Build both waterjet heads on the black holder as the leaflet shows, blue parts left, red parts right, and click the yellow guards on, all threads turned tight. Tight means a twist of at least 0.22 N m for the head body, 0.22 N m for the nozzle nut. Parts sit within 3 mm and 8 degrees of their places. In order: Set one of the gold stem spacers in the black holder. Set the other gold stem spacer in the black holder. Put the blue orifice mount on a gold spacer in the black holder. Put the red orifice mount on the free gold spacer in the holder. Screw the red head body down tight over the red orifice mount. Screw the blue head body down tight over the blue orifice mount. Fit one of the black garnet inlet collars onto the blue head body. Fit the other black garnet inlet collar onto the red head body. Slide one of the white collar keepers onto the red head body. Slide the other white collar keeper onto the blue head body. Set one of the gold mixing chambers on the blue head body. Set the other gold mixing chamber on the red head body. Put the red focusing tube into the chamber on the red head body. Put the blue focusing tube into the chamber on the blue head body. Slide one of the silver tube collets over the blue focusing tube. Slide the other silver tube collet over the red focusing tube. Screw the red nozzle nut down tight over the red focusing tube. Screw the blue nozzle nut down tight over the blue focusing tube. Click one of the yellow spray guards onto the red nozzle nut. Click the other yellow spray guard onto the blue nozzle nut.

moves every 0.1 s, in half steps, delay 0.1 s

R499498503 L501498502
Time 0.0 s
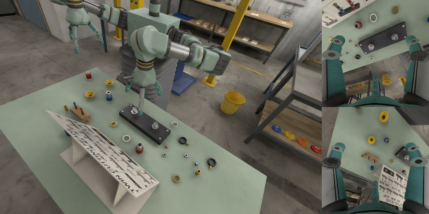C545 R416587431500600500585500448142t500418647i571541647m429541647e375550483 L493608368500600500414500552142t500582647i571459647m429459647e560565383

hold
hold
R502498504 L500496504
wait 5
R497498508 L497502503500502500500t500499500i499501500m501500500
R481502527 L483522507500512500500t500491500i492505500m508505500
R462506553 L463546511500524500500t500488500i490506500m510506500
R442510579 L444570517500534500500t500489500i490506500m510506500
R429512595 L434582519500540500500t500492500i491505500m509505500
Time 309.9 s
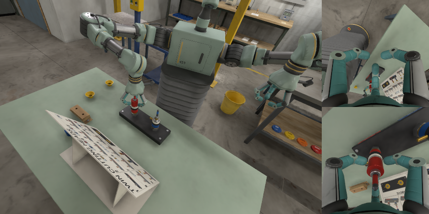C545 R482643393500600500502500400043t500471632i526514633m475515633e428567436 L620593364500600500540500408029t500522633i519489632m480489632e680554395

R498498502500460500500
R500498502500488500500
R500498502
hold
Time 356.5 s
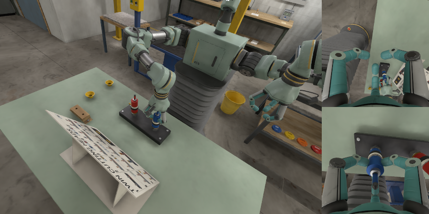C545 R512643371500600500461500592030t500477632i520511632m481511632e475575430 L607593346500600500505500400029t500522633i519489632m480489632e674554354

R497496502500632500500
R497496502500632500500
R497496502501632502500e501534497
R495496503500632500500
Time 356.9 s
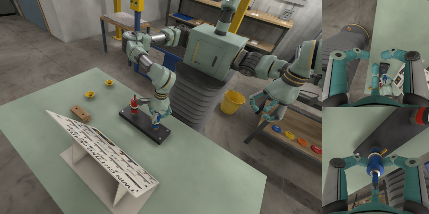C545 R512643371500600500531500595030t500477632i520511632m481511632e474580431 L607593346500600500505500400029t500522633i519489632m480489632e674554354

R495496503500634500500
R496496505500634500500
R496496505500632500500
R497496504500632500500
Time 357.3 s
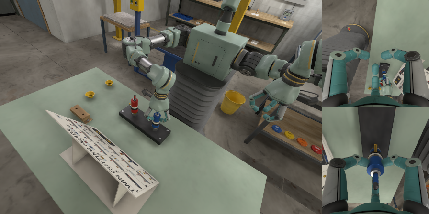C545 R512643370500600500595500532030t500477632i520512632m481511632e474586431 L607593346500600500505500400029t500522633i519489632m480489632e674553354

R497496504500632500500
R497496504500632500500
R498496505500632500500
R498496505500632500500
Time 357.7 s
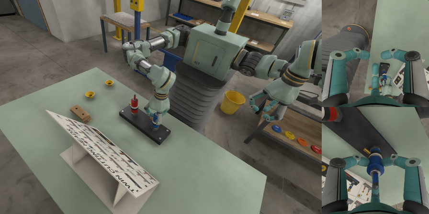C545 R511643370500600500588500452030t500477632i520512632m481511632e475591430 L607593346500600500505500400029t500522633i519489632m480489632e674553354

R498496505500632500500
R498496505500624500500
R498496505500586500500
R500496504498542501500t500512493i481489487m518488486
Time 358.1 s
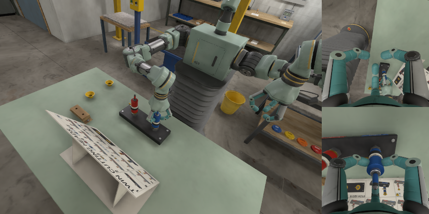C545 R511643370500600500525500403030t500477632i520511632m481511632e476597430 L607593346500600500505500400029t500522633i519489632m480489632e674553354

Rt500513492i480489486m519488485
Ri479488485m519487484
R500496504500500500500i481489487m518488486
Rt500510494i485491490m515490489
R500496504500498500500t500504498i494497497m506496497
R500496504500494500500t500499500i501500500m499500500
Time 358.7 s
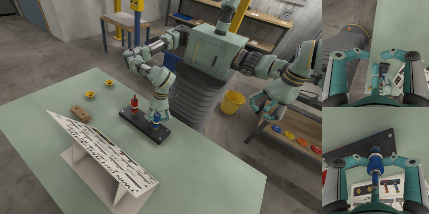C545 R511643370500600500507500400030t500477632i520511632m481511632e476598430 L607593346500600500505500400029t500522633i519489632m480489632e674553354

Rt500498500i502501500m498501500
R500498504500486500500t500496500i503501500m498502500
R499498503500450500500t500496500i503502500m497502500
R499498503500408500500i503502500m496503499e496480500
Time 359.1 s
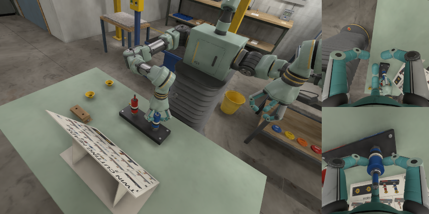C545 R511643371500600500511500401035t500475632i523512633m479512633e476598430 L607593346500600500505500400029t500522633i519489632m480489632e674553354

R499496503500380500500
R500498504500370500500i501501500m498501500
R499496503500368500500
R499496503500368500500
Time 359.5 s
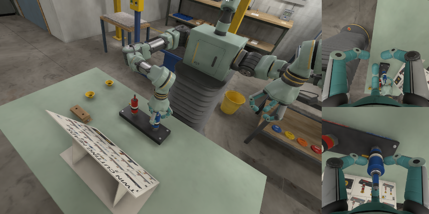C545 R511643371500600500569501427042t500472632i525514633m475515632e475593430 L607593346500600501505501400029t500522633i519489632m480489632e674554354

R499496503500368500500
R499496503500370500500e498472501
R499498503500370500500
R500498504500368500500
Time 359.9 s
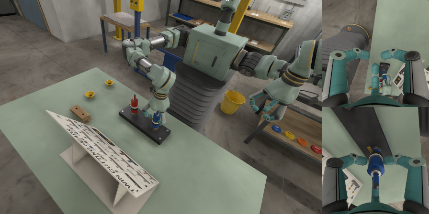C545 R511643371499600500600501491042t500471632i525514633m475515633e474586430 L607593346500600500505500400029t500522633i519489632m480489632e674554354

R499498503500368500500
R500498504500368500500
R501498502500370500500
R502498503502368499500
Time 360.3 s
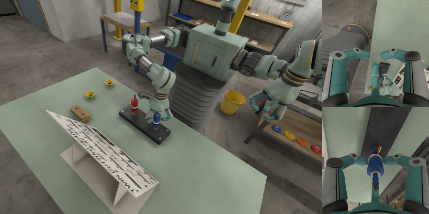C545 R511643371499600500567500574042t500471632i525514633m475515633e474581431 L607593346500600500505500400029t500522633i519489632m480489632e674554354

R501496502500368500500
R499496503500368500500e503484498
R499496503500368500500
R498498505500368500500
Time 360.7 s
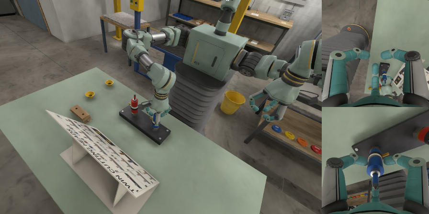C545 R511643370500600500501500600042t500471632i525514633m475515633e475576430 L607593346500600500505500400029t500522633i519489632m480489632e674554354

R500498504500370500500
R499498503500370500500
R499498503500368500500
R499496503500368500500
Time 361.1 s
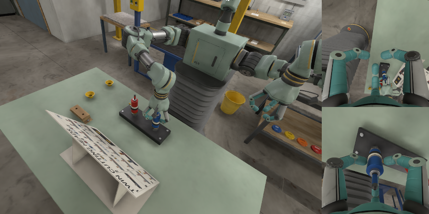C545 R511643371500600500421500561042t500471632i525514633m475515633e475572430 L607593346500600500505500400029t500522633i519489632m480489632e674554354

R500496504500368500500
R499496503500368500500
R499498503502368499500
R501498502502368499500
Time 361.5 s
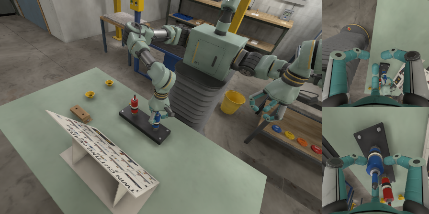C545 R511643371500600500402500483042t500471632i525514633m475515633e476569430 L607593346500600500505500400029t500522633i519489632m480489632e674554354

R501498502500368500500
R500496504500368500500
R500498504500368500500
R500498504500376500500
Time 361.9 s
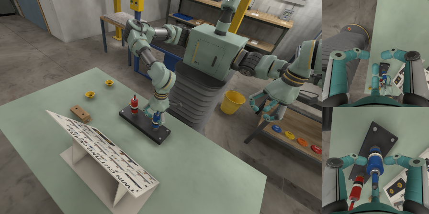C545 R511643371500600500446500416042t500471632i525514633m475515633e477566430 L607593346500600500505500400029t500522633i519489632m480489632e674554354

R499498503500414500500
hold
hold
hold
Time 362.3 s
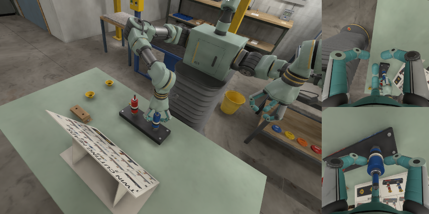C545 R511643371500600500500500400042t500471632i525514633m475515633e478564430 L607593346500600500505500400029t500522633i519489632m480489632e674554354

hold
R499496503500502500500t500506501i495498500m505497500
R499496503500504500500
R499498503500506500500t500505500i496497500
R500498504500514500500t500500499i500499500m505497500e497512499
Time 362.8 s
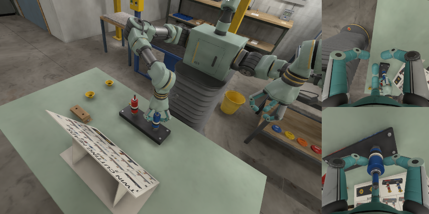C545 R511643371500600500500500400035t500476633i523513633m478513633e478564430 L607593346500600500505500400029t500522633i519489632m480489632e674554354

R499498503500550500500t500498500m505497500
R499498503499592498500t500499499i498499499m501499499
R499498503498620501500t500505497i490495494m508495494
R502498503498628501500t500511494i484492490m513492490
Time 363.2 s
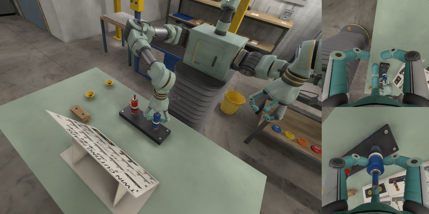C545 R511643370500600501473500404033t500475633i523512633m481511633e477566430 L607593346500600500505500400029t500522633i519489632m480489632e674554354

R502498503498630501500t500512494i484491490m514491490
R502496503500632500500t500512494m514491490
R501496502500632500500t500513493i484490489m516491489
R501496502500632500500t500514492i482488487m518490487
